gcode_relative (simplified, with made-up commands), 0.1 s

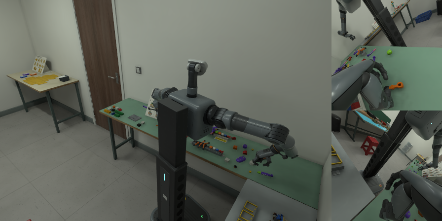R 337 -398 925, -1 0 -100, -57 82 1, 14, tips 17 25 108, 26 67 109, 6 44 75, -13 40 66. L 255 615 797, -1 -3 -100, 18 98 -3, 12, tips 17 -26 108, 26 -66 109, 6 -44 75, -13 -40 67. Base. Camera -812 -821 1889, 55 69 -46, 78 -62 0

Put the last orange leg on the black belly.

T2 G91 G1 X1.3 Y-0.1 Z-1.8 A0.0 B0.0 C0.0 S12.2
